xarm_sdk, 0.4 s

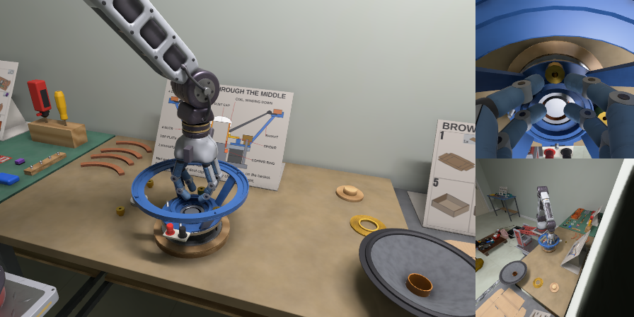R 675 -298 91, 0 0 -100, 0 -100 0, 20, tips 18 -18 146, 18 18 147, -18 18 147, -18 -18 147. Base. Camera 108 -533 488, 87 21 -45, 26 -96 5
arm.set_servo_cartesian([674.8, -297.7, 91.4, 180.0, 0.1, -0.1])
arm.set_gripper_position(137)
arm.move_thumb(18.3, -18.2, 146.5)
arm.move_index(18.4, 18.0, 146.6)
arm.move_middle(-18.4, 17.6, 146.8)
arm.move_ring(-18.4, -17.5, 146.8)
base.move(0.0, 0.0, 0.0)

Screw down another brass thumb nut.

arm.set_servo_cartesian([672.4, -300.1, 91.9, 180.0, 0.1, -0.1])
arm.set_gripper_position(125)
arm.move_thumb(18.3, -16.7, 146.5)
arm.move_index(18.4, 16.3, 146.5)
arm.move_middle(-18.4, 15.7, 146.8)
arm.move_ring(-18.4, -15.7, 146.8)
